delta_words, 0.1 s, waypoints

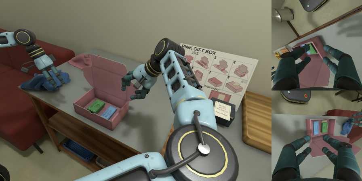R 1 375 464, -48 84 24, -75 -53 39, 30, tips 19 -23 131, 19 23 131, -19 23 131, -19 -23 131. L -347 443 586, 43 89 -17, -48 38 79, 34, tips 19 25 131, 19 -25 131, -19 -25 131, -19 25 131. Base. Camera 614, 3 63 78, 100 -5 0

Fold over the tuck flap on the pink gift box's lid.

R right 26 up 18 away 11 tipaway 3 cw 2 tipleft 9 close 2t500503499i500497499m500497499r500501500 L right 25 down 23 away 6 tipnear 7 ccw 9 open 1t500500500i500500500m500500500r500500500 B500500500
